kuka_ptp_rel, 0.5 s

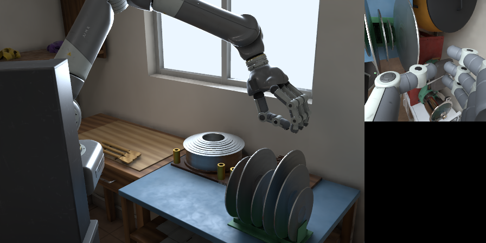R joints 32 35 -61 99 1 50 27, 91 -622 354, -31 -35 -88, -59 -66 47, 14, tips 0 7 164, 30 45 178, 0 45 178, -30 45 178. Torso joints 789. Base. Camera -867 -350 721, 94 1 -34, -1 -100 -4

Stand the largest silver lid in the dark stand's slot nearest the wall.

PTP_REL {A1 1.03, A2 2.52, A3 2.43, A4 2.44, A5 3.48, A6 -5.22, A7 1.69}
